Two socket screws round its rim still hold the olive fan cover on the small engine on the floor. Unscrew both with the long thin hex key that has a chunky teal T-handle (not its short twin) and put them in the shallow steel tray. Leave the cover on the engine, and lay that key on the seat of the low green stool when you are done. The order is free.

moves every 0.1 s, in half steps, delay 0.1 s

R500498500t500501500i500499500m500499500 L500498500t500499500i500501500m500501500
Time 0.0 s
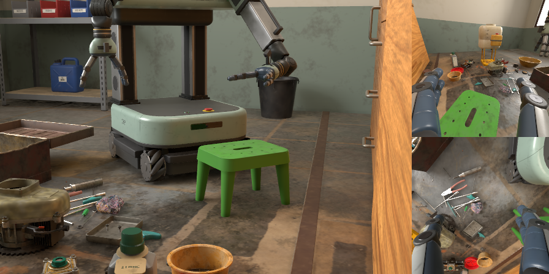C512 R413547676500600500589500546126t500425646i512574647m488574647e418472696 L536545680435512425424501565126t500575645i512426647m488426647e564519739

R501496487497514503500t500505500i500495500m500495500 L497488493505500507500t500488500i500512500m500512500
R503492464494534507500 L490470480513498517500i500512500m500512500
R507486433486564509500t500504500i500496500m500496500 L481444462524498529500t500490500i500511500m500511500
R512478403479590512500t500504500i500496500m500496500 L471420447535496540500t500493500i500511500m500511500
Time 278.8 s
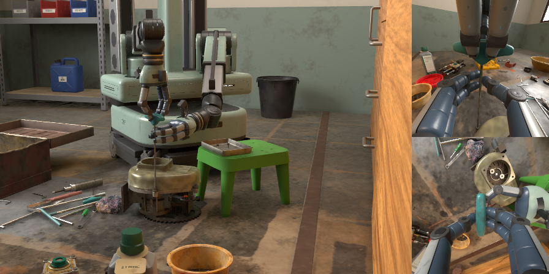C512 R461565611500600500568500573011t500486645i512515646m488514646e457506635 L462580612433511427426500567001t500510646i512492647m488492648e504565680

Lm500497499
hold
Lt500500499
hold
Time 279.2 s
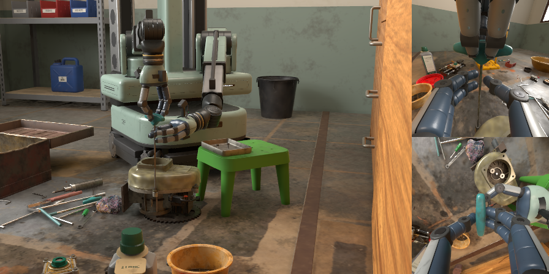C512 R461565611500600500568500573011t500486645i512515646m488514646e457506635 L462580612433511427426500567008t500513645i512489647m488488647e504565680

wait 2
Lt500496500i500505500m500505500
hold
Lt500496500i500506500m500506500
Lt500499499i500501499m500502499
Lt500496498i500503498m500504498
Lt500493497i500505497m500506497
Lt500492496i500507497m500507497
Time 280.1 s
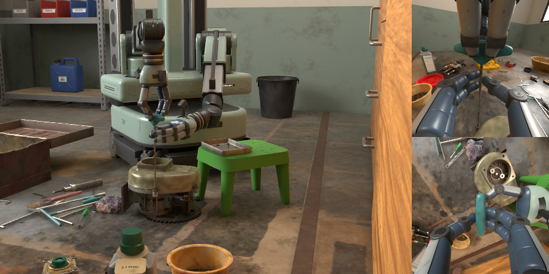C512 R461565611500600500568499573011t500486645i512515646m488514646e457506635 L462580612433511427426500567000t500510645i512492646m488492647e504565680

hold
Lt500492497
hold
Ri500486494 Lm500507497
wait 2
Rt500509496i500492497m500493497
Rt500501500i500499500m500499500
Rt500498500i500502500m500502500
Rt500496500i500504500m500504500
Rt500494500i500505500m500505500
Ri500505500m500505500
Ri500502500m500503500
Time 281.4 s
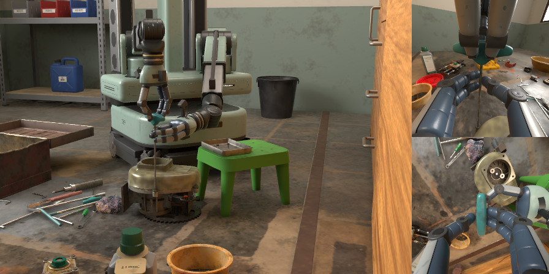C512 R461565610500600500568500573019t500482645i512519646m488518647e457506635 L462580612433511427426500567000t500509645i512493646m488492647e504565680

hold
Ri500499500
hold
R501490502
R501476502500504500500
R500464500500518500500
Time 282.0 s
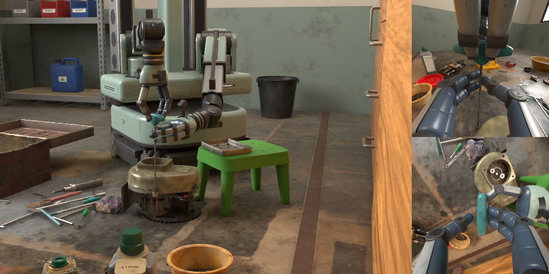C512 R461565611500600500568500573024t500479646i512520646m488521647e457506635 L462580612433511427426500567000t500509645i512493646m488492647e504565680

R500462500500540500500
R500468500501570502500
R500480500501602502500
R500490500500624500500
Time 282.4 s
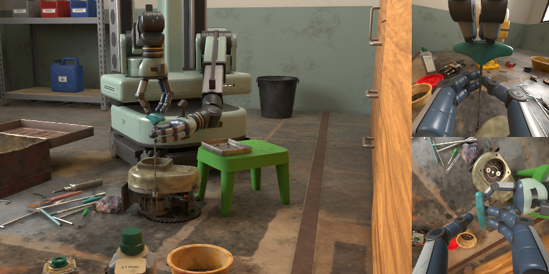C512 R461559611500600500580500559024t500479646i512520646m488521647e457501635 L462580612433511427426500567000t500509645i512493646m488492647e504565680

R499494498500636500500
R497496499500640500500
R497498499500642500500
R498498501500644500500
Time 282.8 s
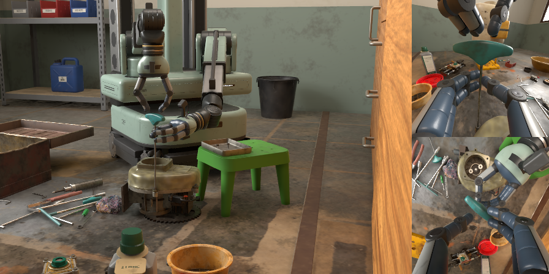C512 R461558610500600500600500491024t500479646i512520646m488521647e457500635 L462580612433511427426500567000t500509645i512493646m488492647e504565680

R500498500500644500500
R500498500500644500500
R500498500500642500500
R498498501500642500500
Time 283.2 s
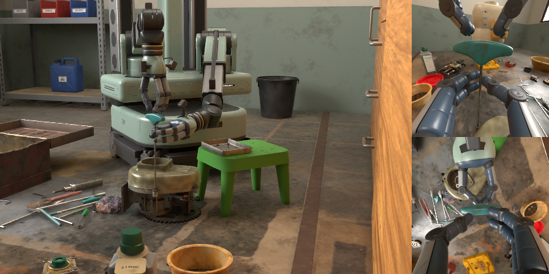C512 R461558610500600500562500422024t500479646i512520646m488521647e457500635 L462580612433511427426500567000t500509645i512493646m488492647e504565680

R498498501500642500500
R498498501500644500500
R500500500500644500500
R500506500500628500500
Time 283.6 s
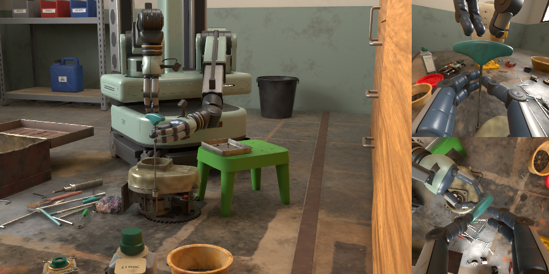C512 R461558610500600500476500403024t500479646i512520646m488521647e456500635 L462580612433511427426500567000t500509645i512493646m488492647e504565680

R500518500500596500500
R500528500500562500500
R500534500500534500500
R500528500
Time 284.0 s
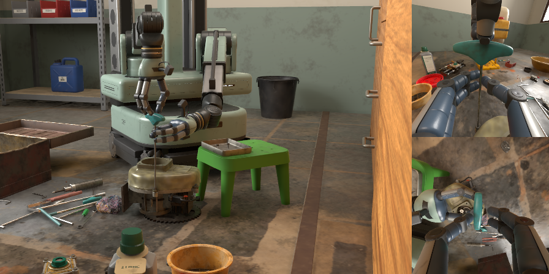C512 R461562610500600500430500428024t500479646i512520646m488521647e456504635 L462580612433511427426500567000t500509645i512493646m488492647e504565680

R500516500
Li500505498
hold
hold
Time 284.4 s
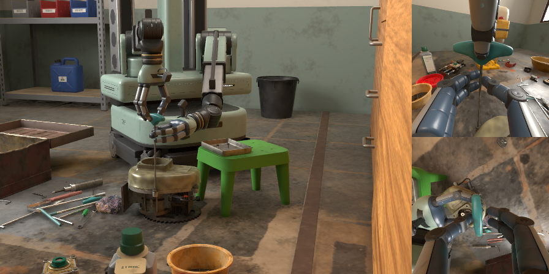C512 R460565610500600500427500431025t500478646i512520646m488521647e456506635 L462580612433511427426500567000t500509645i512493646m488492647e504565680

Rt500505500i500496500m500495500 Lt500494497i500504498m500506497
Lt500498499i500502499m500502499
Rt500500499i500495500m500495500 Lt500501500i500499500m500499500
Rt500498500i500495500m500495500 Lt500503500i500497500m500497500
Rt500498500i500495500m500495500 Lt500502500i500498500
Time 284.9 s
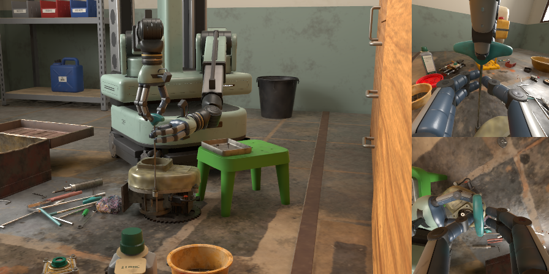C512 R461565610500600500427500431018t500480645i512516646m488516647e456506635 L462580612433511427426500567003t500511645i512491647m488491647e504565680

Ri500495500m500495500
Ri500495500m500495500 Li500499500
Ri500495500m500495500 Li500499500m500499500
Ri500495500m500494500 Li500499500
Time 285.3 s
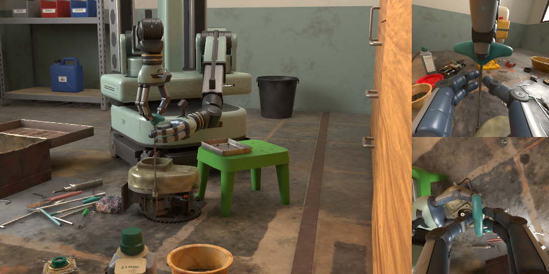C512 R460565610500600500427500431015t500479646i512510647m488510647e456506635 L462580612433511427426500567006t500512645i512490647m488489647e504565680

Ri500498500m500500499 Li500499500
Rt500509497i500496498m500495497
Rt500518493i500490495m500490495
Rt500524489i500485492m500484492
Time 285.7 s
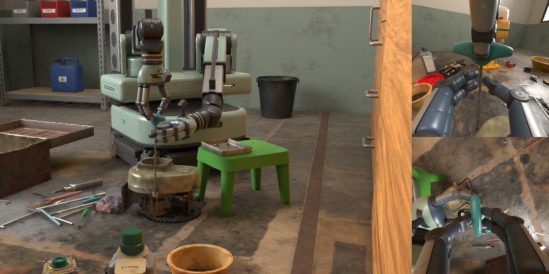C512 R460565610500600500427500431013t500478646i512508647m488509647e456506635 L462580612433511427426500567007t500512645i512489647m488488647e504565680

R503498501500488500500t500522490
R503498501500468500500t500521491m500484492 L500500500
R502498499500430500500m500484493
R502498499500394500500
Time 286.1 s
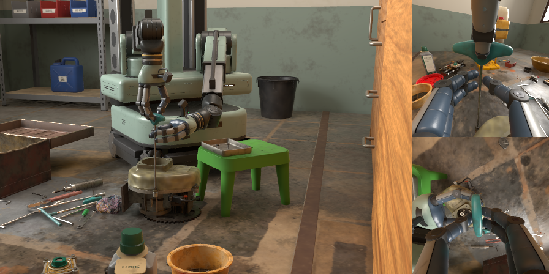C512 R461565610500600500432500427010t500481645i512508646m488508646e456506635 L462580612433511427426500567007t500512645i512489647m488488647e504565680

R502498499500370500500
R503498501500358500500
R501498502500354500500
R501496502500352500500
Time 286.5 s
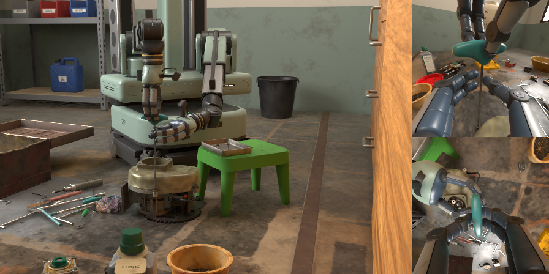C512 R461565610500600500500500400010t500481645i512508646m488508646e457506635 L462580612433511427426500567007t500512645i512489647m488488647e504565680

R500496500500352500500
R500496500500352500500
R500498500500350500500
R501498502500350500500
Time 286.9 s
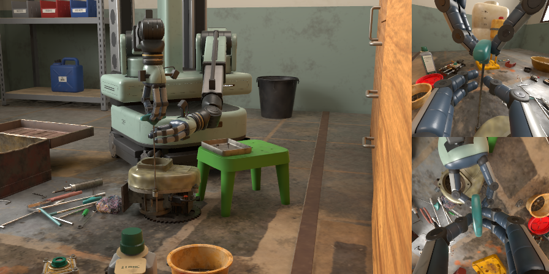C512 R461565610500600500567500426010t500481645i512508646m488508646e457506635 L462580612433511427426500567008t500513646i512489647m488488647e504565680

R501498502500352500500
R499498503500352500500
R499498503500352500500
R499498503500354500500
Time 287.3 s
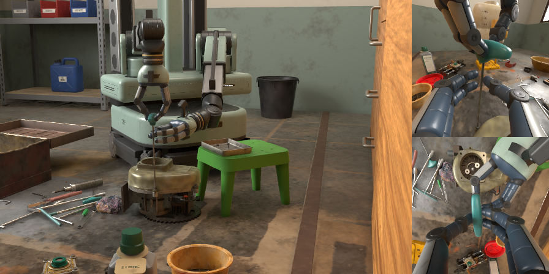C512 R461565611500600500599500511010t500481645i512508646m488508646e457506635 L462580612433511427426500567008t500513646i512489647m488488647e504565680

R500496500500380500500
R500496500500412500500
R500496500498448501500
hold
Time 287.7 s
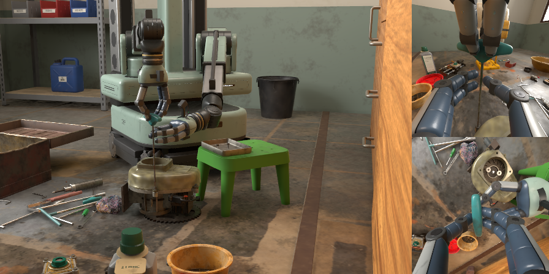C512 R461565611500600500575500566010t500481645i512508646m488508646e457506635 L462580612433511427426500567007t500513645i512489647m488488647e504565680

hold
hold
hold
Lt500495500i500505500m500505500
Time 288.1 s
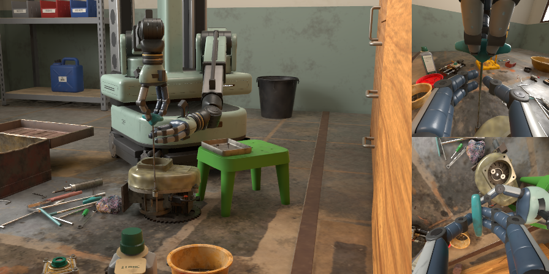C512 R461565611500600500568500574010t500481645i512508646m488508646e457506635 L462580612433511427426500567007t500513645i512489647m488488647e504565680

hold
Lt500495500i500505500m500505500
Lt500499499i500501499m500501499
Lt500496498i500503498m500502498
Lt500495497i500504498m500503498
hold
Ri500484492
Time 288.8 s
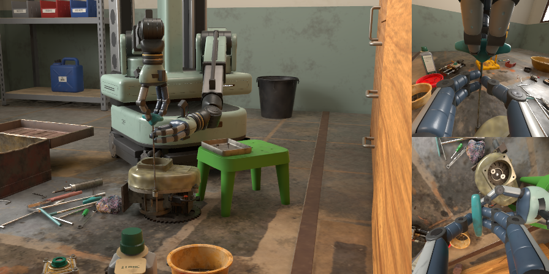C512 R461565611500600500568500574010t500481645i512508646m488508646e457506635 L462580612433511427426500567000t500508645i512493646m488494645e504565680

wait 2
R503498503 Lt500498499i500502499m500501500
R507498506 L500496500t500499500i500501500m500501500
R508498505 Lt500502500i500498500m500498500
Lt500502500i500497500m500497500
Lt500502500
